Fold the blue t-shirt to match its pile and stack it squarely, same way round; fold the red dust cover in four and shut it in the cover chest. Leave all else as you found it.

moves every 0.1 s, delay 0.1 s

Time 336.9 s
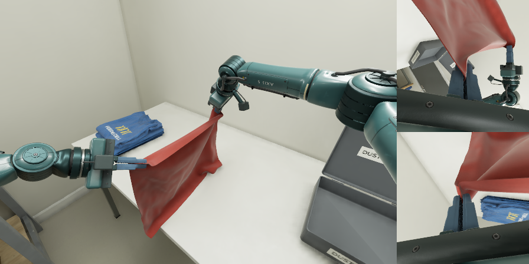C534 R519579407491583555436538433003e573532321 L464584339580543541499431573002e375543259 E489534

R488515509504500501500 L488515509500501502500e502515502
R488515510504499501500 L489515509
R488516510504500501500 L488516509499500501500
R489516509504500500500 L488516509499500501500
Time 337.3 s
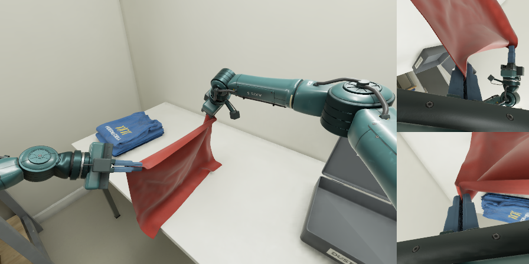C534 R514585411490580559435540435003e569536322 L460591342580544541501432573002e375548259 E489534

R489516509504500500500 L488516509
R489516509504500501500 L489517509500500501500
R489516508504500501500 L489516508500500501500e503516501
R490516508504500501500 L489516508500501501500
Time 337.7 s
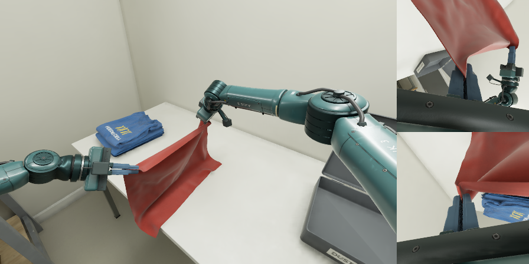C534 R509592415490577563435543437003e563541323 L455598346579545540502432573002e377553261 E489534

R490515508504500500500 L490515508499501501500
R492513507504500500500 L491513507
R493512506503500501500 L492512505500500501500
R494510505502500501500 L494510504500500501500
